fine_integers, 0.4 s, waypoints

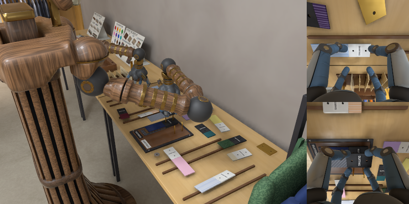R 542 -94 109, 0 0 -100, 67 -74 0, 68, tips 0 -44 178, 45 -3 178, -2 44 178, -44 2 178. L 571 371 67, 1 26 -97, -74 -65 -18, 92, tips 0 56 179, 56 0 179, 0 -55 178, -56 1 179. Base. Camera -183 -1224 928, 42 76 -49, 86 -50 -4
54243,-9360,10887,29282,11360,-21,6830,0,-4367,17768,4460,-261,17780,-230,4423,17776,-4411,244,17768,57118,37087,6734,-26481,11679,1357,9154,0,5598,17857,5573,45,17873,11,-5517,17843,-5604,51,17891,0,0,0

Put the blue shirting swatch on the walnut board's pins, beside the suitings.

54045,-9349,10531,29286,11408,-26,5368,0,-3982,17646,3757,-13,17585,-10,3750,17550,-3737,30,17539,57123,36988,5591,-26477,11611,1399,8920,0,5401,17806,5223,45,17822,11,-5217,17793,-5204,-49,17841,-1,1,-1
